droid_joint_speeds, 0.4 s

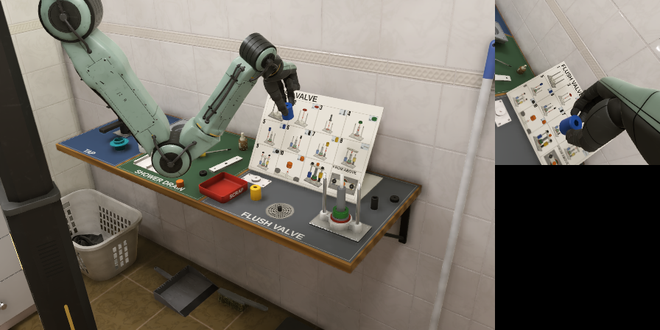R joints 29 20 123 44 -105 -49, 583 -109 315, 31 -2 -95, 71 67 22, 26, tips 20 33 149, 30 78 150, 8 77 150, -14 51 67. Torso joints 776. Base. Camera -185 -1135 802, 46 75 -47, 84 -55 -6

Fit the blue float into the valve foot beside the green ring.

[0.34, 0.35, -0.49, 0.03, -0.14, -0.20, 0.90, 0.000, 0.000, 0.000, 0.000, 0.000, 0.000, 0.000, 0.000, 0.000, 0.000, 0.000, 0.000, 0.000, 0.000, 0.000, 0.000]
